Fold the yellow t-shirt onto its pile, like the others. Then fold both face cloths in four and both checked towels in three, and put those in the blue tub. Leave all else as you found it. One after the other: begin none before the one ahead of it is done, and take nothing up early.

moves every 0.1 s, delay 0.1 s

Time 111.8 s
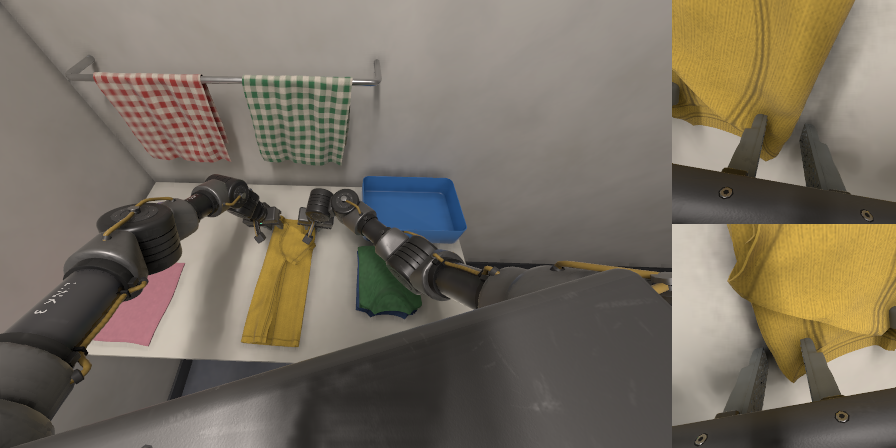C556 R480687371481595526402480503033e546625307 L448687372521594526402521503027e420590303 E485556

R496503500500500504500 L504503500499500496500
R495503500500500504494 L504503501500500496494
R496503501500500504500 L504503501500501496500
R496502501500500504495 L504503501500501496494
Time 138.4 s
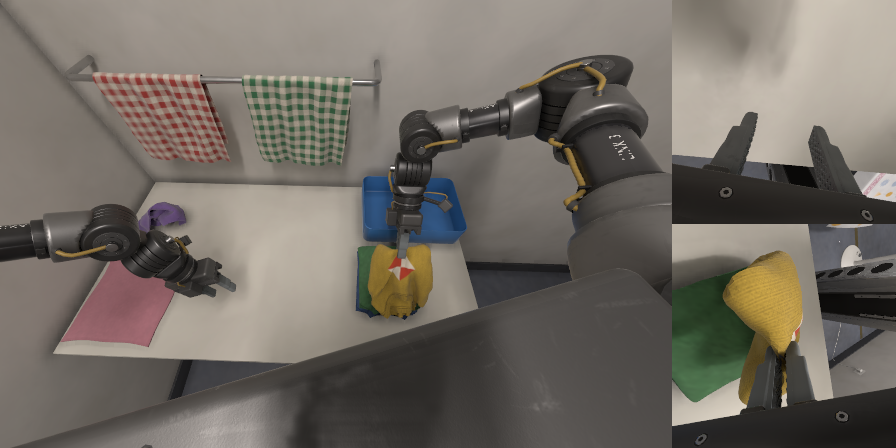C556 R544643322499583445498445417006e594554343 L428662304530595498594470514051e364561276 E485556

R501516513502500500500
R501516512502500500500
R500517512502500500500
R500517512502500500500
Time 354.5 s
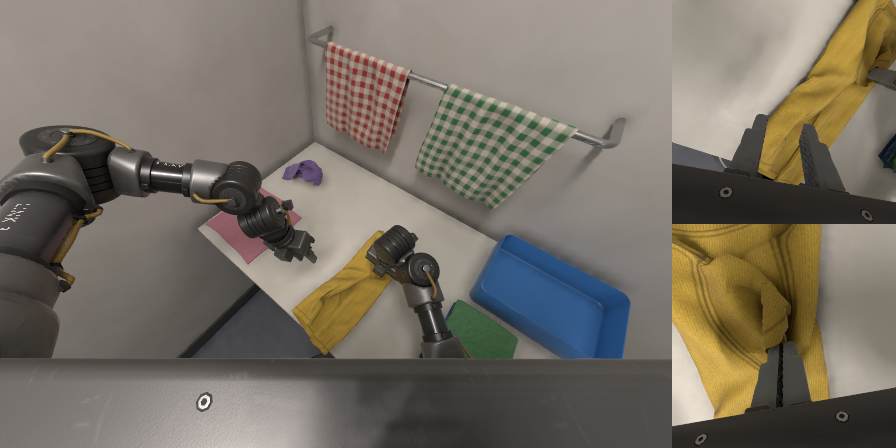C556 R538682327503599511577505437002e560643250 L483655325535594503590468469032e402567322 E500556

hold
R498496501
R497492503
R494489505
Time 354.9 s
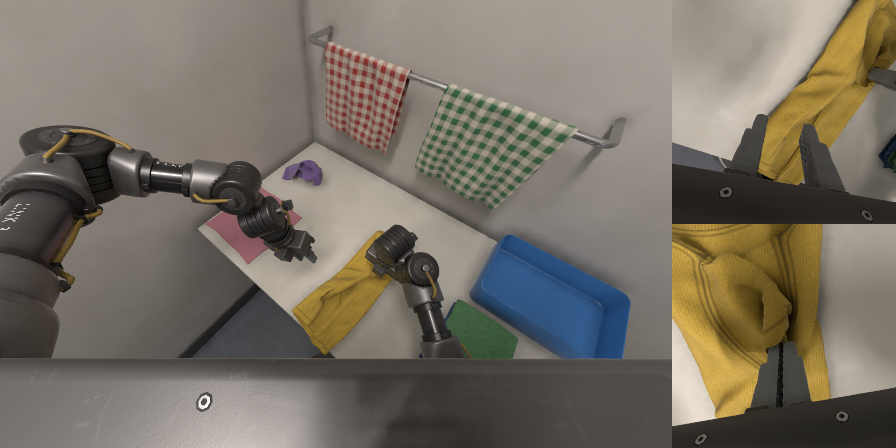C556 R537680327503599512577505437002e559642251 L483655325535594503590468469032e402567322 E500556

R492488506
R490489508499500499500
R488492510
R484496512498500499500
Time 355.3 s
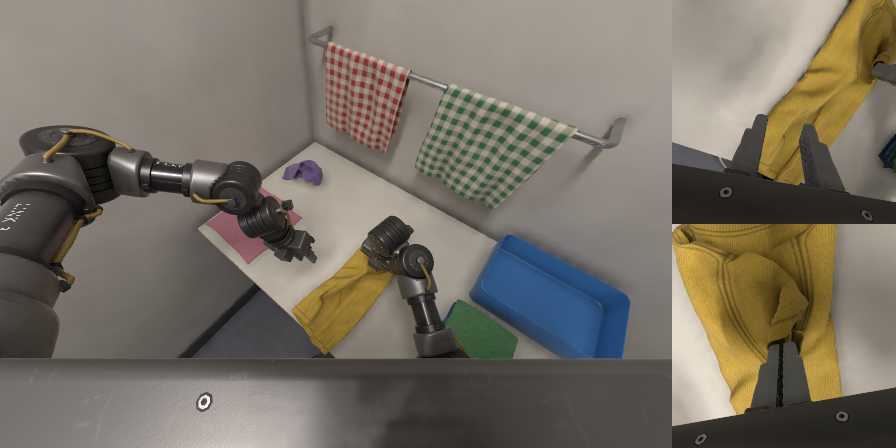C556 R533676331504599511577504437002e556641256 L483655325535594503590468469032e402567322 E500556

R483499513497500499500
R487501510498500499500
R492503505
R498509500499500500500 L500500499
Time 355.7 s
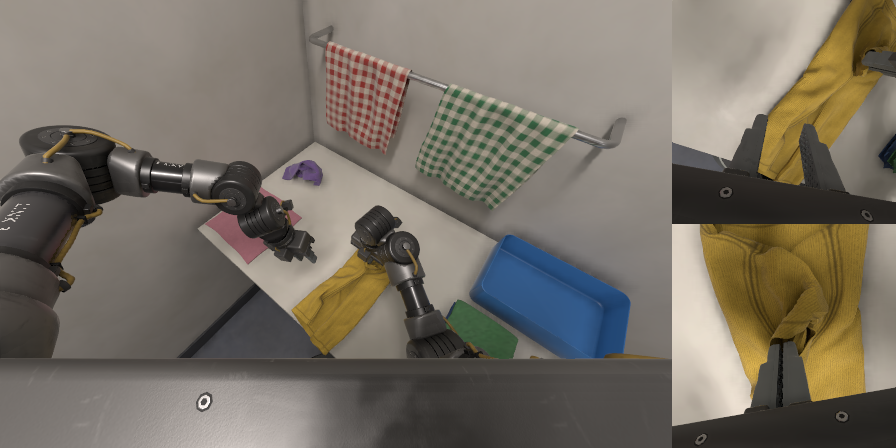C556 R527676335505600508577501437002e554639262 L483655325535594503590468469032e402567321 E500556

R502513497
R504514496
R504512496
R503506497
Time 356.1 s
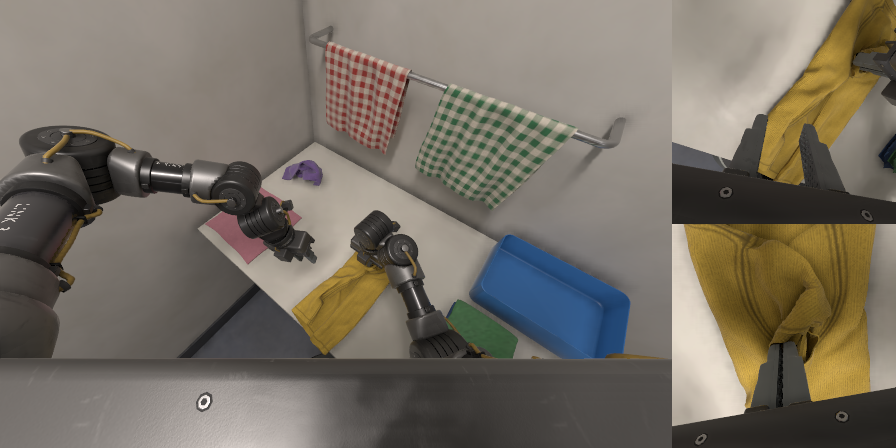C556 R528682334505600507577500437002e556640261 L483655325535594503590468469032e401567322 E500556

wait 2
R500500500
hold
R499496501
R498491503501500500500
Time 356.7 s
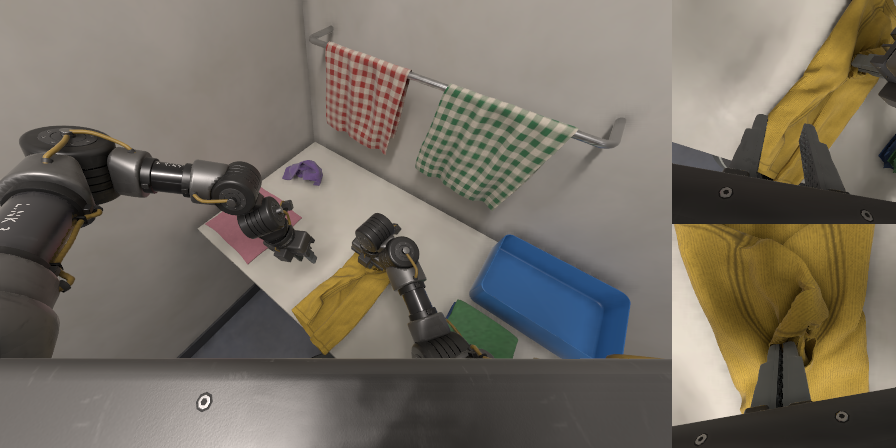C556 R529682333505600507577500437002e556640261 L483655325535594503590468469032e402567322 E500556

R495487505
R493484507502499500500
R492483508502499501500
R491484510502500501500
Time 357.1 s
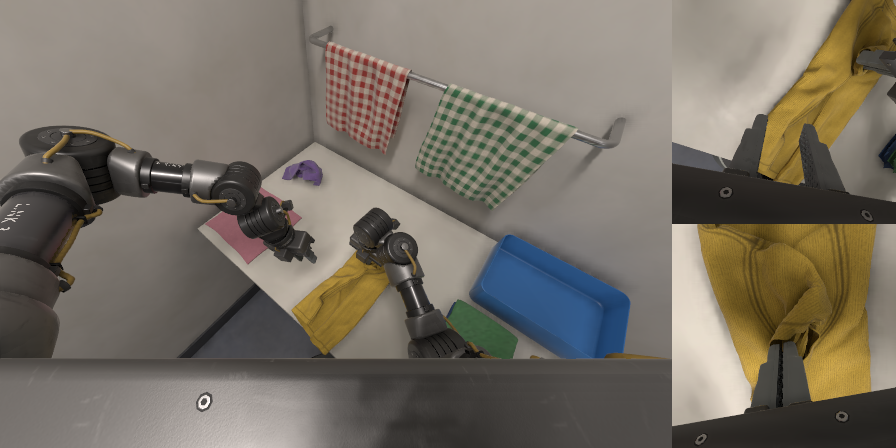C556 R526676336505599509578502437002e553639263 L483655325535594503590468469032e402567322 E500556

R489486511502500501500
R488489512502500501500e499495512
R487491513503500501500e502495513
R486493514503500500500e500495514
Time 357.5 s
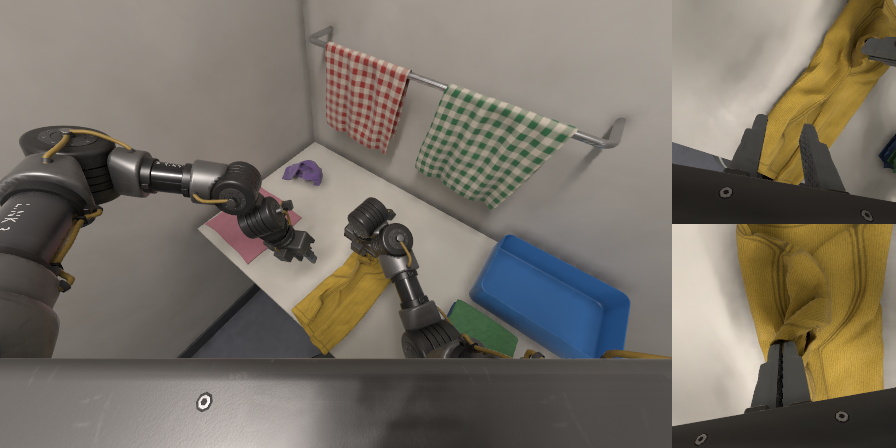C556 R521671341503599512578505437002e552637269 L483655325535594503590468469032e402567322 E500556

R485494514503500501500e497495515
R484494515503500501500e498494514
R484495515503500501500e499493515
R485497514503500501500
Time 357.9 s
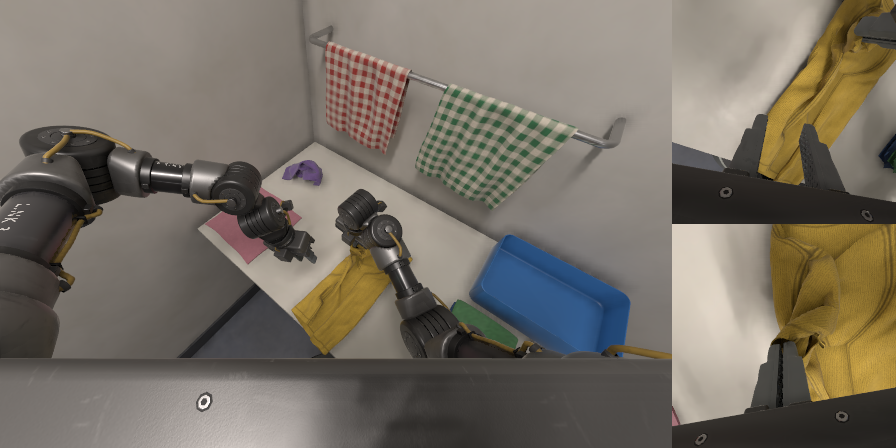C556 R515668347503599516578508437002e551634275 L483655325535594503590468469032e402567322 E500556

R488499511
R491499508
R495499504501500500500
hold
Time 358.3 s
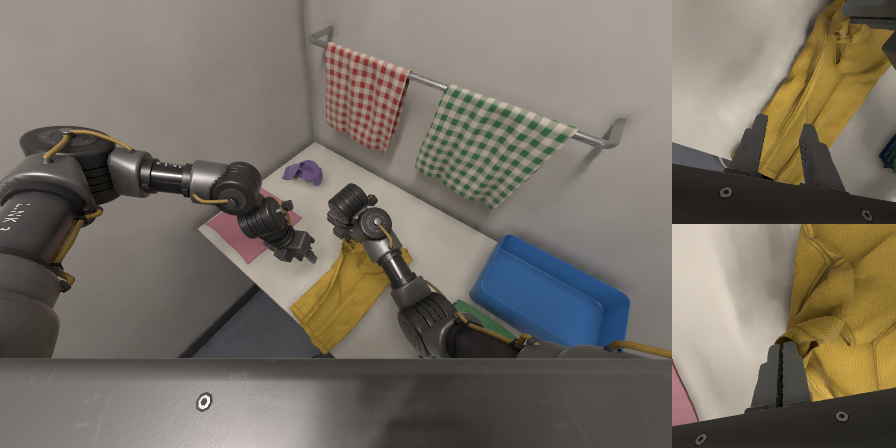C556 R510667351502598518578510438002e550632279 L483655325535594503590468469032e402567322 E500556

hold
hold
hold
R503500497
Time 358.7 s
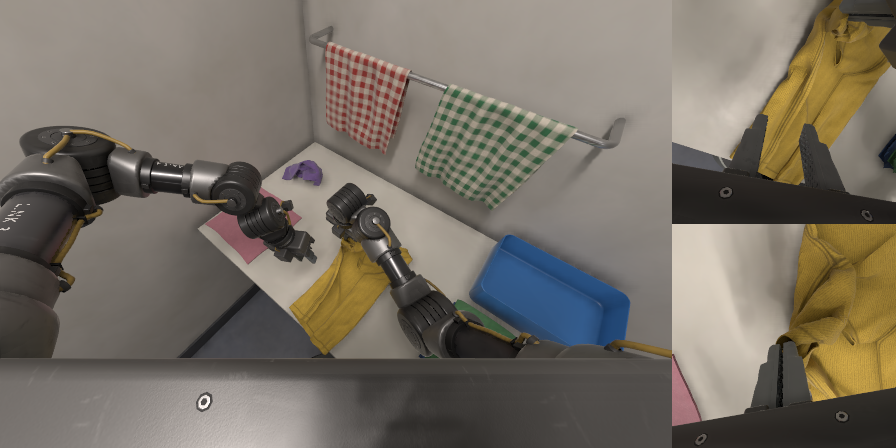C556 R510667351502598519578510438002e550632279 L483655325535594503590468469032e402567322 E500556

R507501494499500500500
R511501491
R513502488498501500500
R515503487498501500500
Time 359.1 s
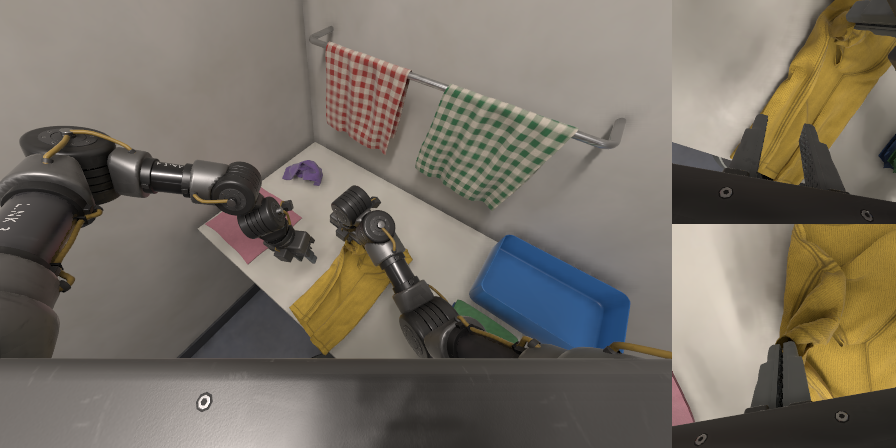C556 R514668348502598518577510437002e552634275 L483655325535594503590468469032e402567322 E500556

R516504485497500499500
R516505485497500499500
R515507485497500499500
R516509485497500499500
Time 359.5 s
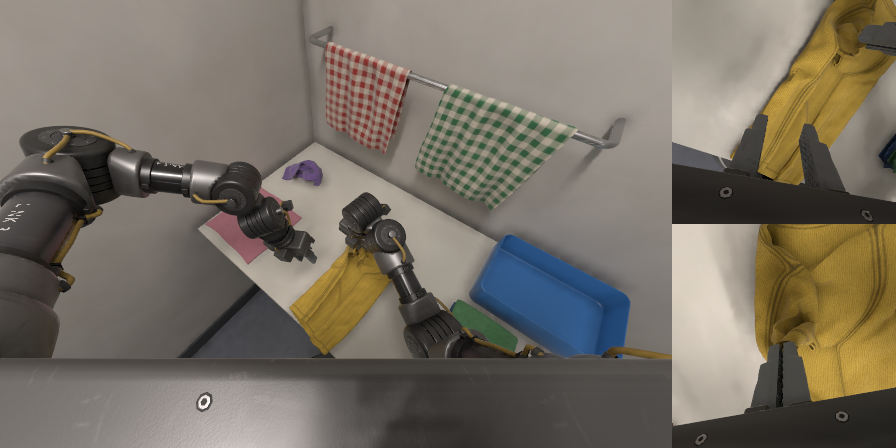C556 R521670342503599513577506437002e554637269 L483655325535594503590468469032e402567322 E500556

R515511486497500500500
R513513487497500500500
R511515489498500499500
R509516491498500499500
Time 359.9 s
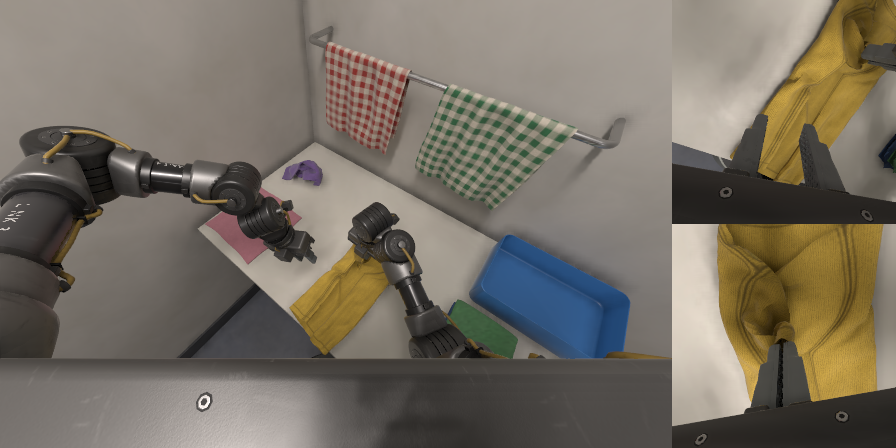C556 R527676336504599510577503436002e556639263 L483655325535594503590468469032e402567322 E500556

R507516493498500499500
R504513495498500499500
R503510497
hold
